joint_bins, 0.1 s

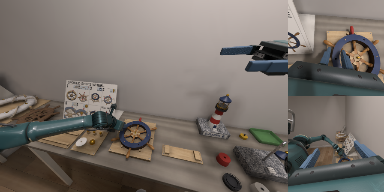R joints 48 46 14 108 -54 86 -26, 373 -246 486, 19 98 -7, 97 -18 13, 110. L joints 76 45 -96 105 -133 47 49, 549 122 62, 57 -30 -77, -46 -89 0, 32. Torso joints 381. Base. Camera 120 -2 525, 86 -2 -51, -2 -100 0

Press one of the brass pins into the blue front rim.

128 128 128 128 128 128 128 255 134 129 127 126 143 139 125 59 128 128 128 128
